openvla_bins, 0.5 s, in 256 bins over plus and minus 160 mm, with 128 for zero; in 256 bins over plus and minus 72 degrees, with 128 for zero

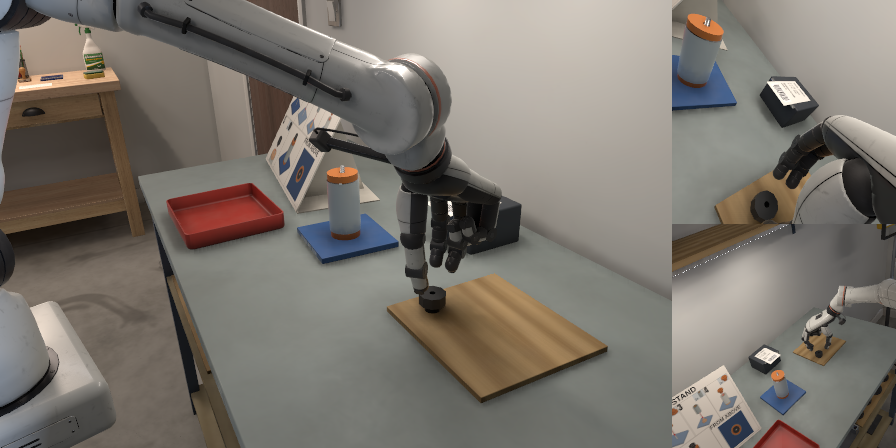R 136 61 760, 5 91 41, 58 -36 73, 52, tips 21 30 177, 34 103 178, 9 103 178, -14 57 94, -30 56 84. Base. Camera 1271, -6 -91 -41

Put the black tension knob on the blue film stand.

130 155 142 128 128 128 67 129 133 127 128 123 127 128 124 127 128 128 127 128 128 127 128 128 128
